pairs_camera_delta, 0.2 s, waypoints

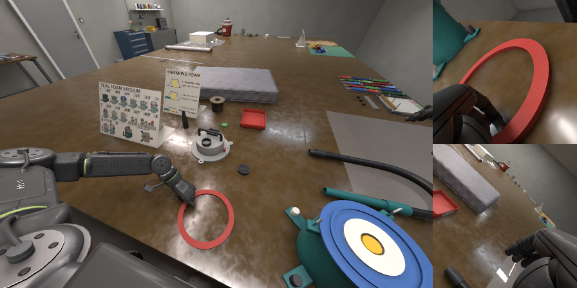R 491 -24 341, 3 53 85, 13 -84 52, 81, tips 13 -10 103, 18 89 104, 3 90 105, -11 90 102, -24 88 86. L -118 238 578, 0 73 69, -87 -34 36, 6, tips 14 -25 90, 15 -51 91, 6 -37 54, -8 -34 49, -18 -34 44. Base. Head 20 43. Camera 569, 0 -73 -68

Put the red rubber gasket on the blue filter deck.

R: position x=+0 y=+0 z=+0 thumb thumb_x=+0 thumb_y=+0 thumb_z=+0 middle middle_x=+0 middle_y=+0 middle_z=+0 ring ring_x=+0 ring_y=+0 ring_z=+0 | L: position x=+0 y=-13 z=-13 grip=-6 thumb thumb_x=+1 thumb_y=-8 thumb_z=-3 index index_x=+2 index_y=+9 index_z=-4 middle middle_x=+0 middle_y=-1 middle_z=-2 ring ring_x=+0 ring_y=-1 ring_z=-2 little little_x=+0 little_y=-1 little_z=-1 | base forward=+0 left=+0 turn_left=+0.0 | head pan=-0.1 tilt=+0.0
